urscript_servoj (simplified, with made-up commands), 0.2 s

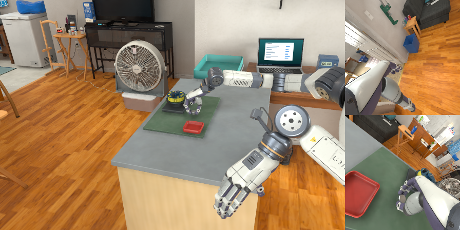R joints -31 65 43 90 51 -66 29, 398 -714 43, 0 0 -100, 72 -70 0, 20, tips 16 30 124, 23 62 124, 7 66 125, -10 43 56, -22 42 51. L joints 83 20 -62 92 49 -98 58, 623 48 219, 0 0 -100, -100 0 0, 96, tips 15 12 123, 21 -106 124, 4 -106 125, -13 -107 122, -28 -104 102. Torso joints 613. Base. Camera 940 478 729, -30 -83 -47, -93 36 -4
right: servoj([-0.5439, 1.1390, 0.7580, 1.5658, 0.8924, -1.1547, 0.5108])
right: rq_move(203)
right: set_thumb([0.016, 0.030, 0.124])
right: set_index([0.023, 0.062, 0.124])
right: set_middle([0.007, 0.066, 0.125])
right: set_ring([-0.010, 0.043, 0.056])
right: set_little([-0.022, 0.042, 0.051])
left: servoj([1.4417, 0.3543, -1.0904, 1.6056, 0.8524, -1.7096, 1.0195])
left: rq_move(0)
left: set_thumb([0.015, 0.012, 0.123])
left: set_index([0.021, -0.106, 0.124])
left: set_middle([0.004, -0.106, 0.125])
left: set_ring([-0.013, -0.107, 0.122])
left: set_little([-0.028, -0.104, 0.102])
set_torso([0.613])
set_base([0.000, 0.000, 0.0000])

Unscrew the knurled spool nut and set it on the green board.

right: servoj([-0.5345, 1.1274, 0.7153, 1.5516, 0.8779, -1.1179, 0.5212])
right: rq_move(241)
right: set_thumb([0.018, 0.042, 0.121])
right: set_index([0.023, 0.058, 0.123])
right: set_middle([0.006, 0.060, 0.123])
right: set_ring([-0.011, 0.043, 0.055])
right: set_little([-0.021, 0.042, 0.051])
set_base([0.000, 0.000, 0.0001])
